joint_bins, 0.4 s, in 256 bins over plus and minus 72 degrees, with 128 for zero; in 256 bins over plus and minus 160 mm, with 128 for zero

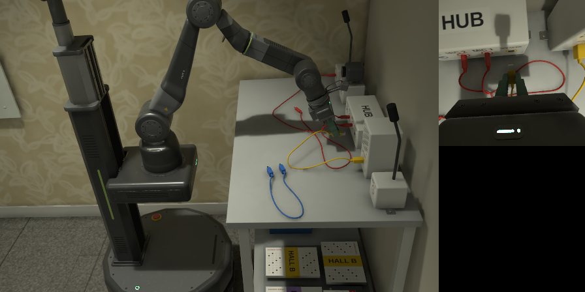R joints -1 37 81 -2 37 3, 667 -54 50, 42 -1 -91, -1 -100 0, 15. Torso joints 309. Base. Camera 451 -1299 843, -11 83 -55, 99 7 -9

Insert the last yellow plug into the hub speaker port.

129 133 119 129 132 127 18 128 128 128 128
